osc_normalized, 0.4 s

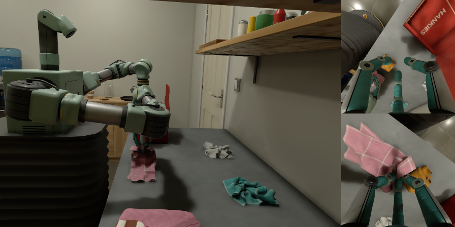R 365 91 80, 0 0 -100, 0 100 0, 0, tips 0 -13 147, 5 2 147, -5 3 147. L 357 302 192, 0 0 -100, 34 94 0, 33, tips 0 24 147, 21 -12 147, -21 -12 146. Base. Camera 386 -898 443, 10 98 -20, 100 -9 4

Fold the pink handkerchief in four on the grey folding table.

[0.007, -0.167, -0.098, 0.000, 0.000, 0.000, 0.82, 0.000, 0.000, 0.000, 0.000, 0.000, 0.000, 0.000, 0.000, 0.000, 0.000, 0.000, 0.000, 0.000, 0.000, 0.000, 0.54, 0.000, 0.000, 0.000, 0.000, 0.000, 0.000, 0.000, 0.000, 0.000, 0.000, 0.000, 0.000]
